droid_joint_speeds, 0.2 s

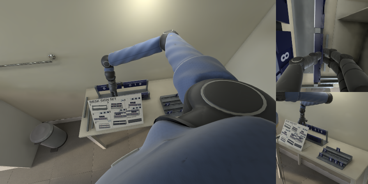R joints 75 46 -99 99 -71 -11 -7, 700 -281 137, -4 4 -100, -85 52 5, 0, tips 0 -11 176, 15 9 178, -15 9 178. Torso joints 885. Base. Head -41 52. Camera 115 -57 953, 46 -40 -79, -65 -76 0

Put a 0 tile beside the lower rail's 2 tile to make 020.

[-0.04, -0.02, -0.01, -0.05, 0.04, -0.02, -0.04, 1.00, 0.000, 0.000, 0.000, 0.000, 0.000, 0.000, 0.000, 0.000, 0.000, 0.000, 0.000, 0.000, 0.00, 0.00, 0.00]
